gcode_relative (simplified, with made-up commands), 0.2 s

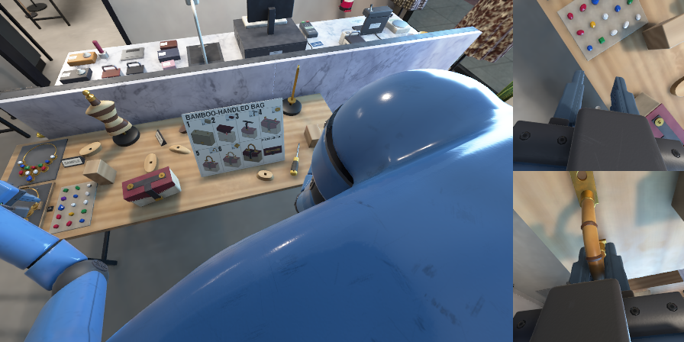R 244 -638 906, -15 -25 -96, 85 -52 0, 18. L 654 379 1123, 35 10 -93, 39 -92 5, 36. Base. Head -39 61. Camera 81 -41 1658, 38 -30 -87, -63 -78 0

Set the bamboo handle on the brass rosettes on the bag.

T1 G91 G1 X-0.6 Y0.6 Z0.6 A0.0 B0.0 C0.0 S0.3
